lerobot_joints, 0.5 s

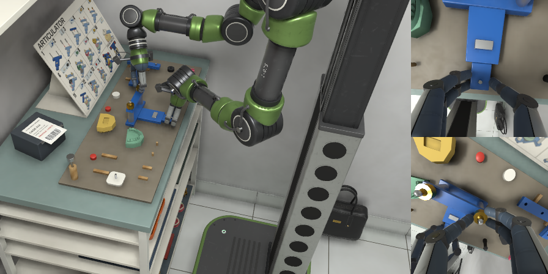R joints -2 16 75 36 -109 65, 527 -144 964, 1 0 -100, 55 -84 0, 19, tips 0 -19 145, 12 17 147, -12 17 147. L joints -43 -1 83 28 -49 117, 394 -95 889, 20 1 -98, 1 -100 -1, 28, tips 0 24 145, 12 -21 145, -12 -21 147. Torso joints 831. Base. Camera 102 1089 1947, 10 -72 -68, -97 -21 8
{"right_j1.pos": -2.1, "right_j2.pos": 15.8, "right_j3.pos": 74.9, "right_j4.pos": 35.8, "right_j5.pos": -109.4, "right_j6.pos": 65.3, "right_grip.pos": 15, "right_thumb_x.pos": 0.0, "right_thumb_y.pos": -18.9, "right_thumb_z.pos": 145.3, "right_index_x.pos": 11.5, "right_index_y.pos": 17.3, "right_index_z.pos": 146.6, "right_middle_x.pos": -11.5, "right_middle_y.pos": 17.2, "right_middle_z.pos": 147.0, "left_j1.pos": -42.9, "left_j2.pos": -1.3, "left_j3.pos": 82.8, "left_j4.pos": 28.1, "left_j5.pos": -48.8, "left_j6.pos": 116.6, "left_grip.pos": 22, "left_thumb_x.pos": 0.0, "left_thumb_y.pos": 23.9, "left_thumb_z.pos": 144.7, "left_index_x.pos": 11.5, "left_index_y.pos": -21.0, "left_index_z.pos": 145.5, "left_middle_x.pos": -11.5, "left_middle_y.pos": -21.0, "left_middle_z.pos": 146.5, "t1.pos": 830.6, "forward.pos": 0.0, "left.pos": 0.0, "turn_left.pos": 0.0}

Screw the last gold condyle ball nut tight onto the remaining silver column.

{"right_j1.pos": -2.0, "right_j2.pos": 16.0, "right_j3.pos": 74.6, "right_j4.pos": 36.1, "right_j5.pos": -109.7, "right_j6.pos": 65.3, "right_grip.pos": 1, "right_thumb_x.pos": 0.0, "right_thumb_y.pos": -10.3, "right_thumb_z.pos": 141.7, "right_index_x.pos": 11.5, "right_index_y.pos": 9.8, "right_index_z.pos": 143.5, "right_middle_x.pos": -11.5, "right_middle_y.pos": 10.2, "right_middle_z.pos": 143.9, "left_j1.pos": -42.9, "left_j2.pos": -1.3, "left_j3.pos": 82.7, "left_j4.pos": 28.3, "left_j5.pos": -48.4, "left_j6.pos": 116.3, "left_grip.pos": 10, "left_thumb_x.pos": 0.0, "left_thumb_y.pos": -0.2, "left_thumb_z.pos": 135.7, "left_index_x.pos": 11.5, "left_index_y.pos": 0.0, "left_index_z.pos": 137.4, "left_middle_x.pos": -11.5, "left_middle_y.pos": -0.1, "left_middle_z.pos": 139.5, "t1.pos": 830.6, "forward.pos": 0.0, "left.pos": 0.0, "turn_left.pos": 0.0}
